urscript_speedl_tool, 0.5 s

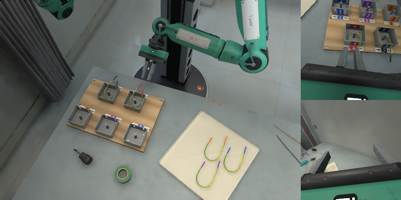R -364 380 506, 38 7 -92, -93 2 -38, 110. L -54 820 593, -33 65 -68, -90 1 44, 16. Camera 915, -4 86 50, 100 5 0

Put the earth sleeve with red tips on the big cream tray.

speedl(in_tool([0.000, 0.001, 0.000, 0.00, 0.00, 0.00]), a=5) # right
rq_move(0) # right
speedl(in_tool([-0.028, 0.062, 0.001, -0.01, -0.02, 0.01]), a=5) # left
rq_move(218) # left
